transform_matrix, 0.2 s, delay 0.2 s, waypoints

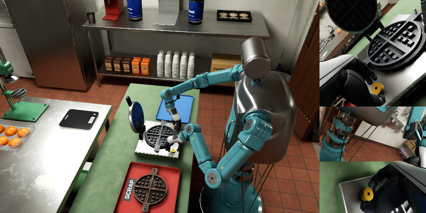R 456 -96 70, 0 0 -100, -58 82 0, 35, tips 15 22 124, 21 72 125, 4 72 125. L 443 104 71, 0 0 -100, -100 0 0, 36, tips 15 -21 124, 21 -72 125, 4 -72 125. Base. Camera 328 1083 1221, 15 -75 -64, -98 -18 -2
right matrix: -0.817 -0.576 -0.003 0.456 -0.576 0.817 -0.004 -0.096 0.005 -0.001 -1.000 0.070; gripper: 0.035; thumb: 0.015 0.022 0.124; index: 0.021 0.072 0.125; middle: 0.004 0.072 0.125
left matrix: -0.005 -1.000 -0.001 0.443 -1.000 0.005 0.001 0.104 -0.001 0.001 -1.000 0.071; gripper: 0.036; thumb: 0.015 -0.021 0.124; index: 0.021 -0.072 0.125; middle: 0.004 -0.072 0.125
base: 0.000 0.000 0.000

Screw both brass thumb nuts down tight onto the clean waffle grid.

right matrix: -0.816 -0.579 -0.003 0.456 -0.579 0.816 -0.002 -0.096 0.003 0.000 -1.000 0.059; gripper: 0.036; thumb: 0.015 0.021 0.124
left matrix: -0.009 -1.000 0.006 0.443 -1.000 0.009 0.007 0.104 -0.007 -0.006 -1.000 0.058; gripper: 0.037; index: 0.021 -0.073 0.125; middle: 0.004 -0.073 0.125
